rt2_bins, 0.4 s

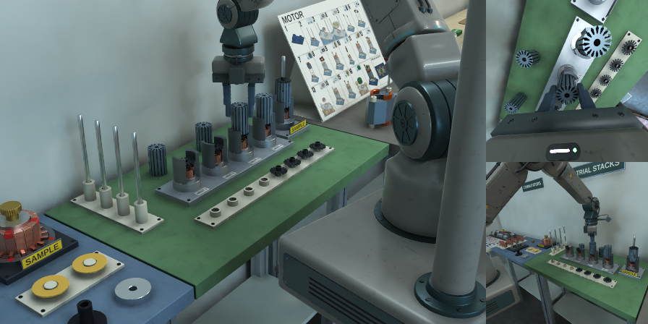R 620 -90 904, 0 -1 -100, -73 -69 0, 39. Camera -407 765 1407, 69 -58 -43, -65 -76 -1

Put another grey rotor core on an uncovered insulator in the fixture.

0 129 128 126 128 128 128 187
